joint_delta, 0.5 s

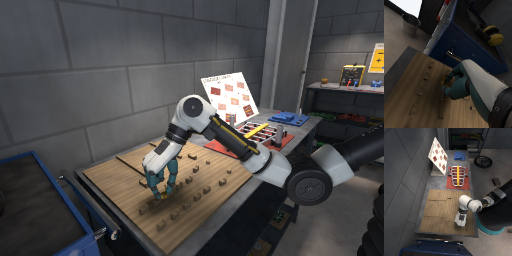R joints 52 -5 81 23 -99 -37, 630 -113 54, 0 0 -100, 65 76 0, 6, tips 16 32 124, 16 61 126, 6 45 66, -10 41 59, -22 41 53. Torso joints 282. Base. Camera 453 282 393, 22 -91 -36, -97 -22 -2

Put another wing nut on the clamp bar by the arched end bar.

R522499509502471514494t501506499i501494498m500499502r500500501l500500501 B500500500
